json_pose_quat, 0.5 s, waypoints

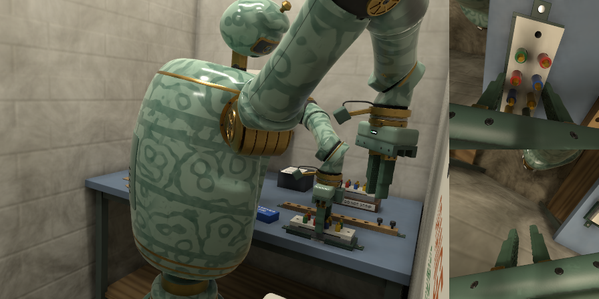R 313 -288 1030, -1 0 -100, -1 100 0, 19. L 373 3 838, 0 2 -100, 67 74 1, 56. Base. Camera -96 -852 1203, 20 96 -18, 98 -19 7
{"right": {"position": [0.313, -0.288, 1.030], "rotation": [0.004, 0.003, -1.000, -0.001], "gripper": 0.019}, "left": {"position": [0.373, 0.003, 0.838], "rotation": [0.002, -0.358, -0.934, -0.009], "gripper": 0.056}, "base": [0.000, 0.000, 0.000]}

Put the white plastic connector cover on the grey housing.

{"left": {"position": [0.373, 0.004, 0.837], "gripper": 0.070}}
